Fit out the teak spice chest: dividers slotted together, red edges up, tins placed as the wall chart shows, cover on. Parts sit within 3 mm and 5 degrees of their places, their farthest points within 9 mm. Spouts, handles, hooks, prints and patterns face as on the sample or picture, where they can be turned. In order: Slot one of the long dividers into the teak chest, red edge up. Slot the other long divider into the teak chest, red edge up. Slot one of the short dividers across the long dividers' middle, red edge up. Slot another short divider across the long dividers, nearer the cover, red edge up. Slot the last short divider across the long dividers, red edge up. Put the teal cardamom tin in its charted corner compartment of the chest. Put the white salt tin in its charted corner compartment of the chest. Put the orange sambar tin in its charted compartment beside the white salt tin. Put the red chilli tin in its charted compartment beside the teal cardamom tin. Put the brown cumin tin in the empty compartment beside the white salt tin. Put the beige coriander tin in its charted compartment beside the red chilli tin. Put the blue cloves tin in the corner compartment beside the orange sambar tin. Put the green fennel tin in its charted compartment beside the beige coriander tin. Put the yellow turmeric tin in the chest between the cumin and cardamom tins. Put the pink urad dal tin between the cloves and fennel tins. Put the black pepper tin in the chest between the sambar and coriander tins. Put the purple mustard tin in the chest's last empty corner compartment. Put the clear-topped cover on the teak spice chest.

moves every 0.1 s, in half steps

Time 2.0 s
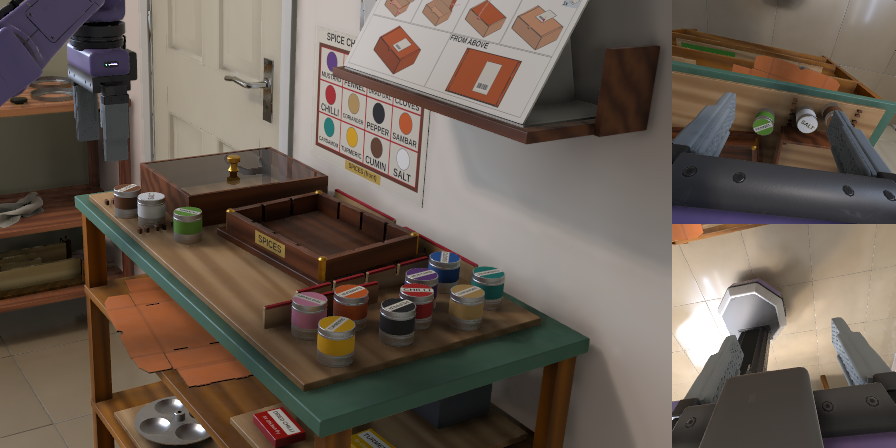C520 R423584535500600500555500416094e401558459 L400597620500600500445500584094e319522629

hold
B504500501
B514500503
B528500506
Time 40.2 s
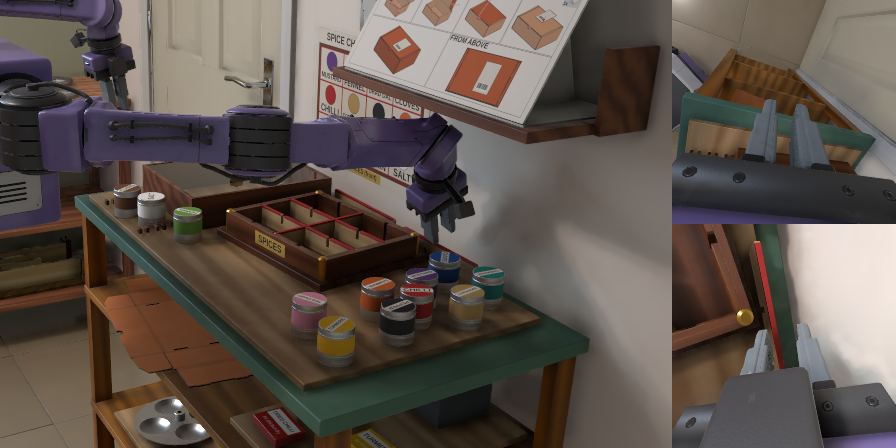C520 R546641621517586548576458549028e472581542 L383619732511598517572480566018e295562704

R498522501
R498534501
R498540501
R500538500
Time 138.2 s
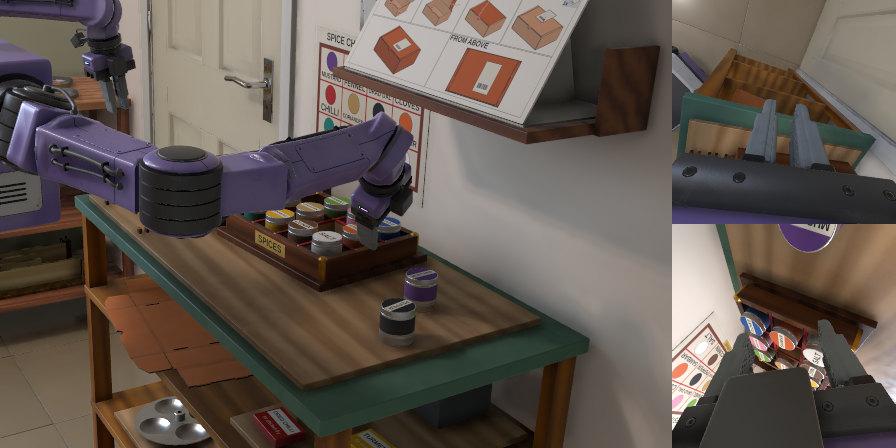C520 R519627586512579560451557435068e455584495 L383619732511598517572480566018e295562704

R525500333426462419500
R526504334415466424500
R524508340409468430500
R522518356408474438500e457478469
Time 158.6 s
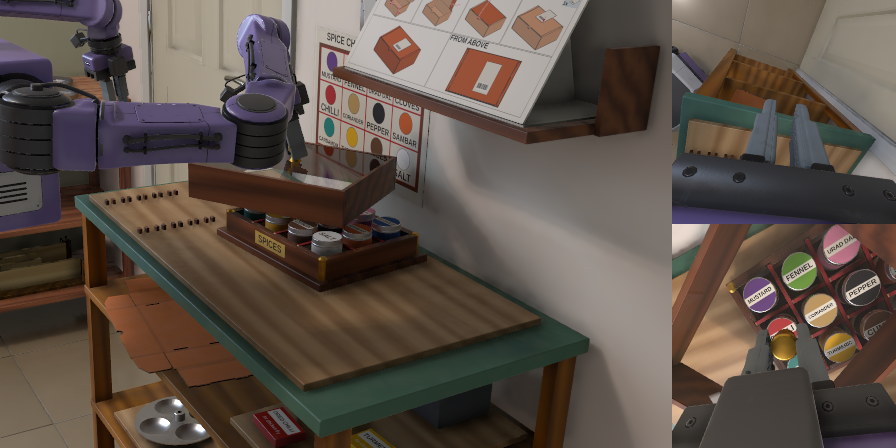C520 R484617648530595508527500404026e469583563 L383619732511598517572480566018e295562704

R574498396500570500500
R562498410500560500500
R548508432500544500500
R533516452500532500500
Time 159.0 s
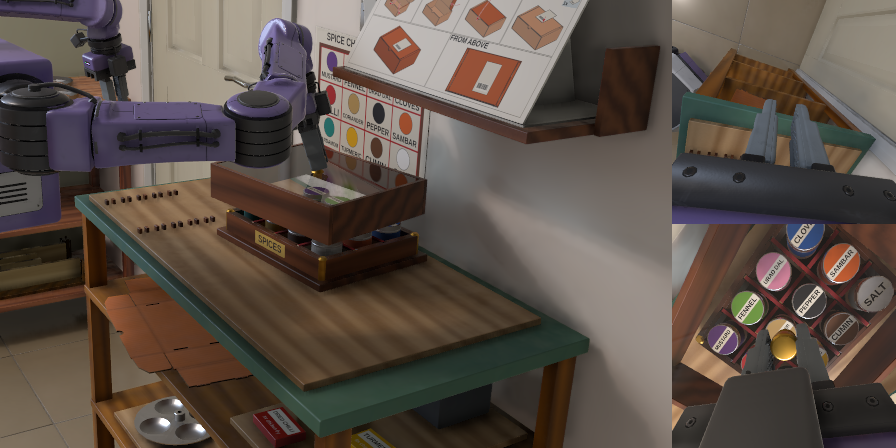C520 R494617635531595499495500400026e471580554 L383619732511598517572480566018e295563704

R519520474
R509520487
R502512495
hold
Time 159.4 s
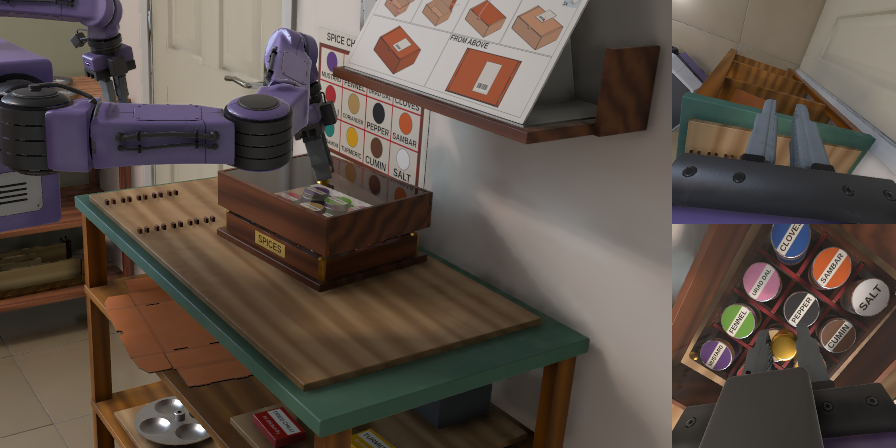C520 R496621632531595497490500400026e472581551 L383619732511598517572480566018e295562704

hold
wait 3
R497494499500502500500
R497494499500504500500
R497494499500506500500
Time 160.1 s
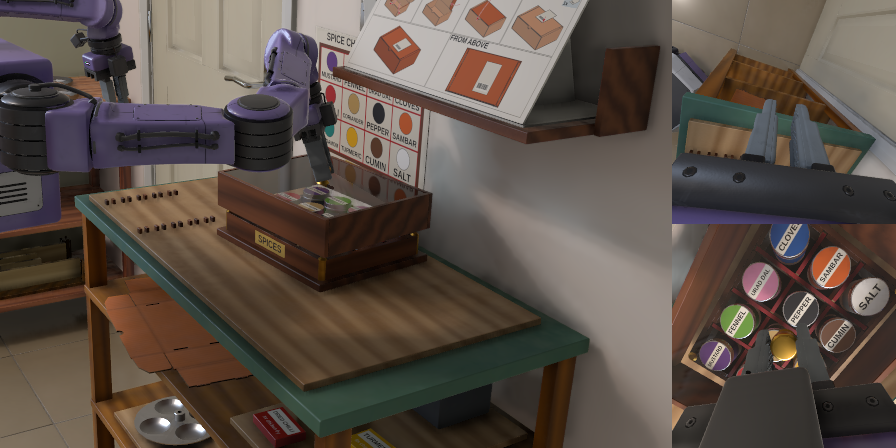C520 R496621632530595497489500401026e472581551 L383619732511598517572480566018e295562704

R497494499
hold
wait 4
R497494499
Re501508502
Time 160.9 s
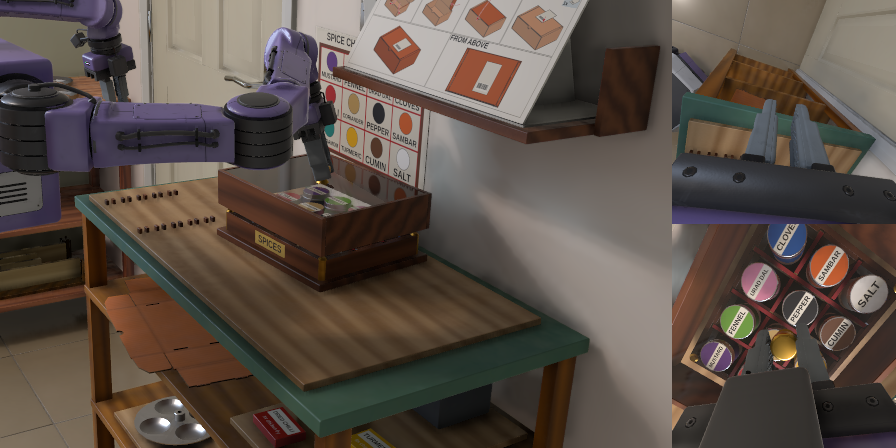C520 R495620632530595496487500401026e472580552 L383619732511598517572480566018e295562704

hold
hold
hold
hold
R499500498498500501500
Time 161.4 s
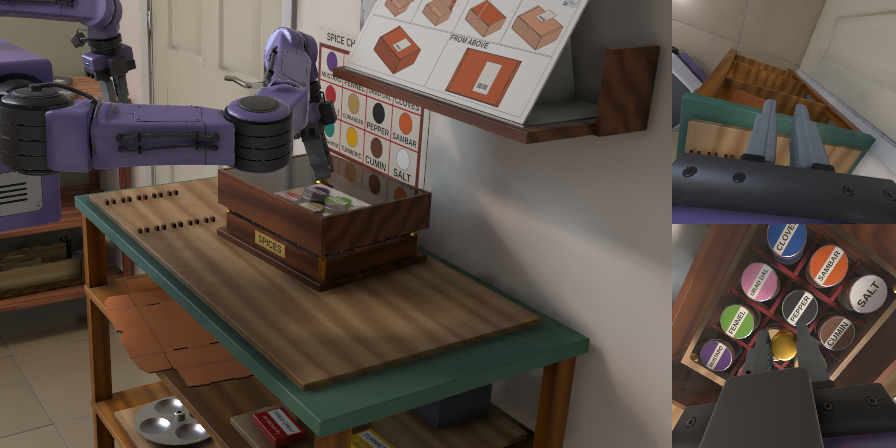C520 R495620632530595496487500401026e472581552 L383619732511598517572480566018e295562704

R499506498
R499510498
R500512500
R498516501
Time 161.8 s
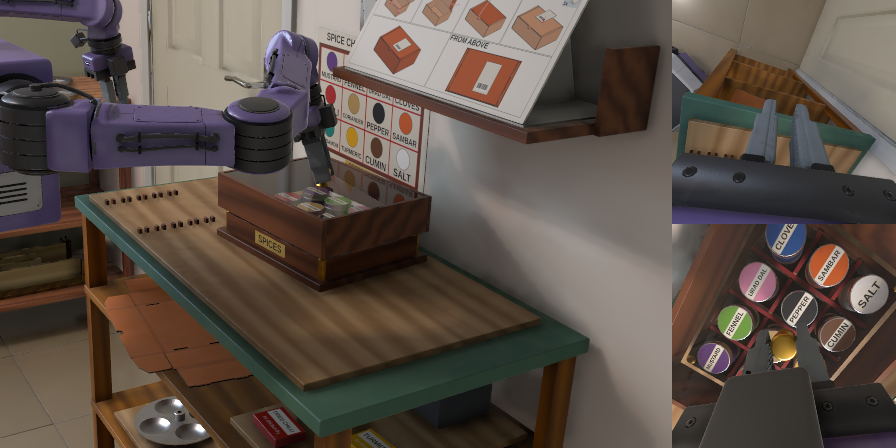C520 R495622632530595495487499401026e472582552 L383619732511598517572480566018e295562704

R498522501
R497530499
R499536498
R499538498
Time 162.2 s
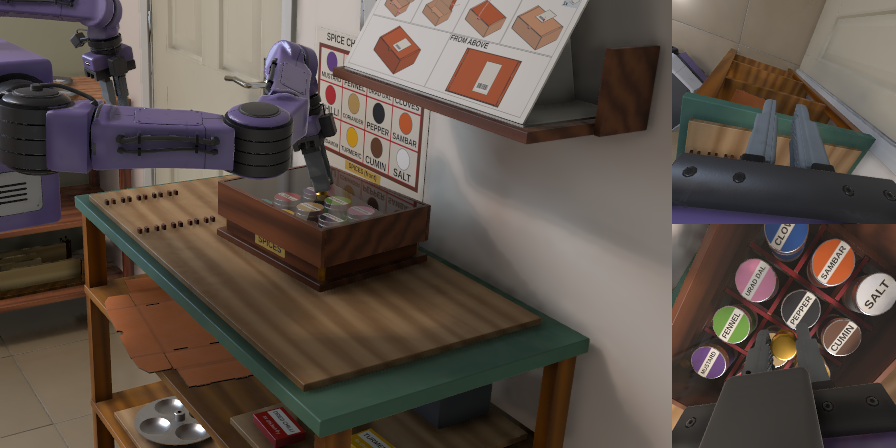C520 R495627632530595495487499401026e472584552 L383619732511598517572480566018e295562704

R499534498
R497526499
R497516499e499516503
R497508499e499514503
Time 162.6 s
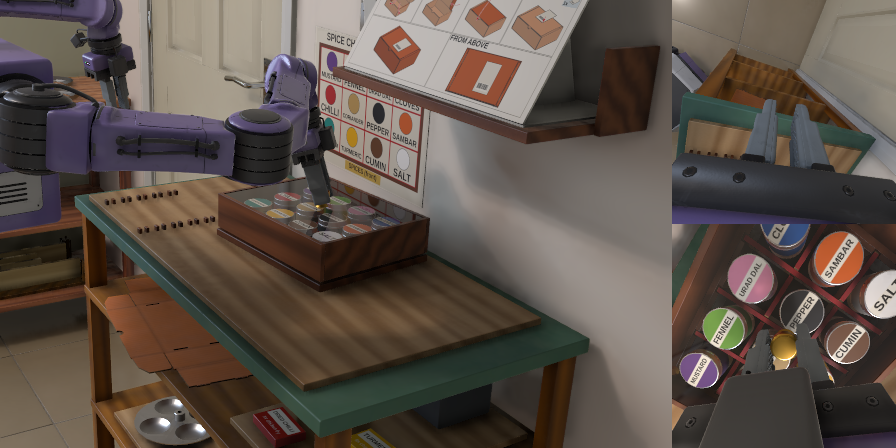C520 R495632632530595495487499401026e472586551 L383619732511598517572480566018e295562704

Re499510498
hold
hold
R500502500500500500511
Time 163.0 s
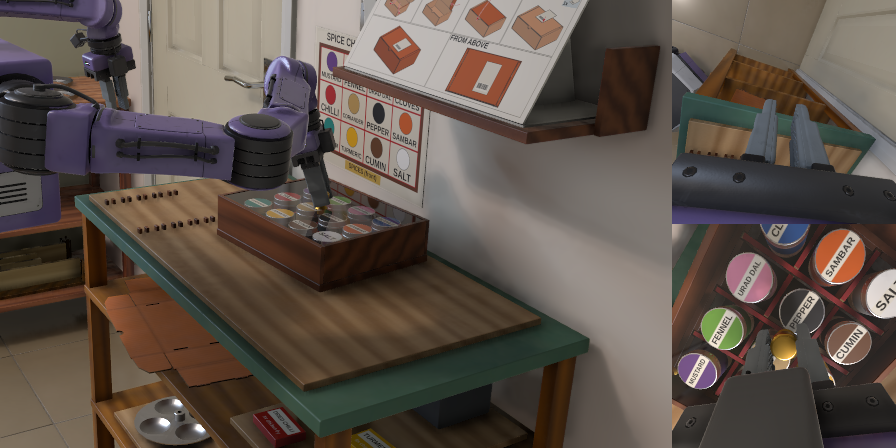C520 R495633632530595496487499401026e472588551 L383619732511598517572480566018e295563704

hold
hold
hold
R500498500
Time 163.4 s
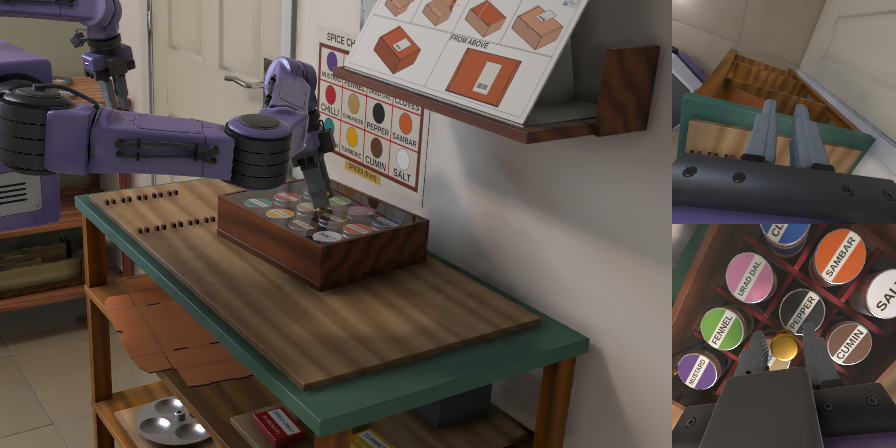C520 R495633632530595496487499401037e472588551 L383619732511598517572480566018e295563704

R500488500
R500476500
R499458498
R498444496
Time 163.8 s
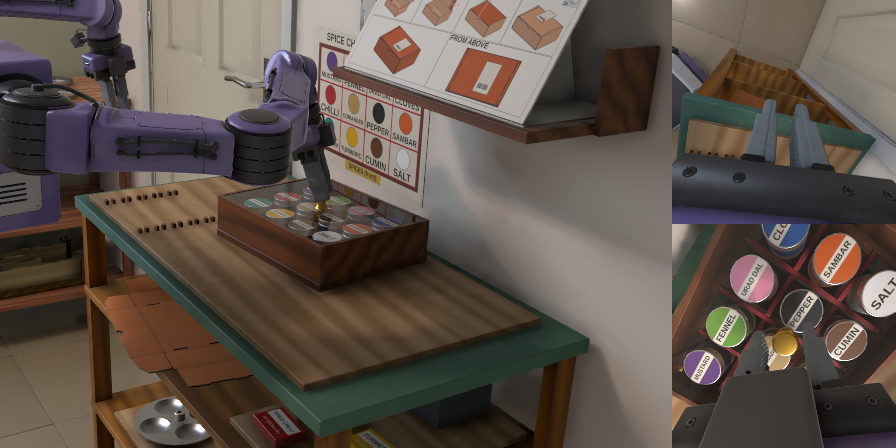C520 R495629632530595496487499401037e472586551 L383619732511598517572480566018e295563704

R491450491
R481464482500500500540
R467480467500500500540e504486470
R452486454500500500540e503492454
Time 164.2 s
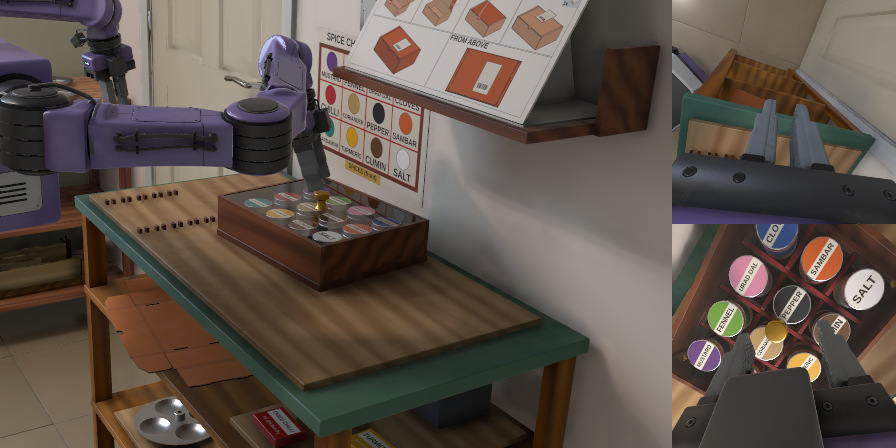C520 R492623629530595496488500401077e472582549 L383619732511598517572480566018e295563704

R436482437500500500527e501486440
R426472428e500474432
R426460428e497466435
R433452434498500501500e495460445
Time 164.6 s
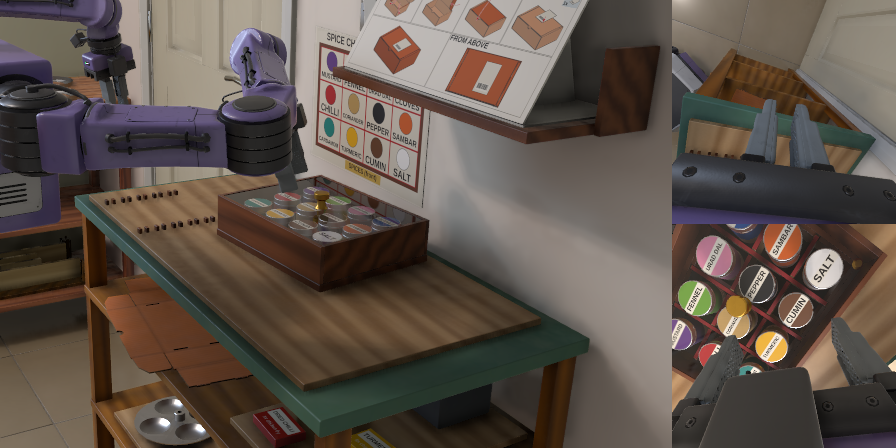C520 R482619619531595496488500401094e472579539 L383619732511598517572480566018e295563704

R448454449e495470460
R464462464e496476476
R478476481e497482488
hold
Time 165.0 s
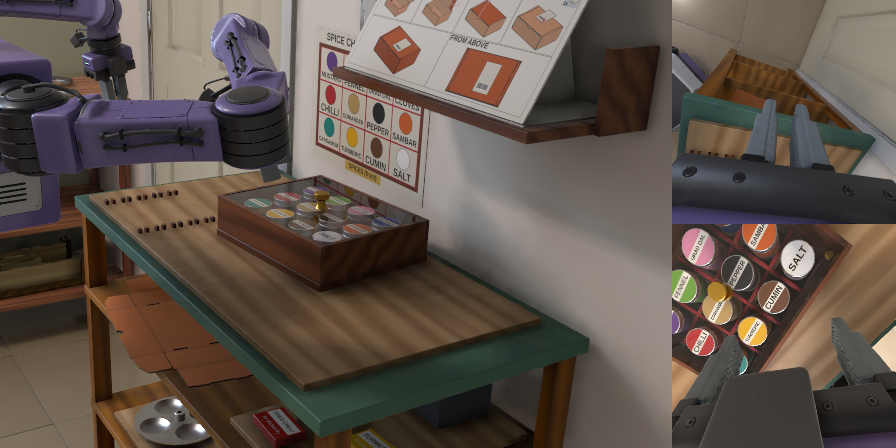C520 R476613613530595496488499401094e471574534 L382619732511598517572480566018e295563704

hold
hold
hold
hold
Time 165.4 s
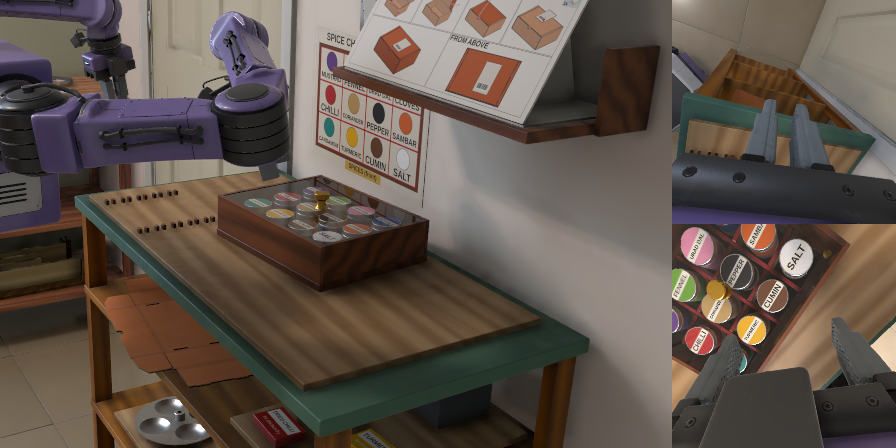C520 R475613613530595495488499401094e471574534 L383619732511598517572480566018e295563704

hold
hold
hold
hold
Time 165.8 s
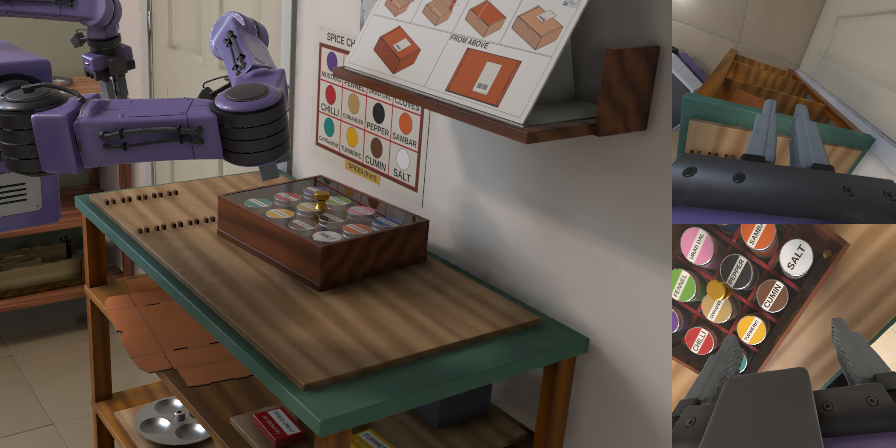C520 R475613613530595495488499401094e471574534 L383619732511598517572480566018e295563704

done
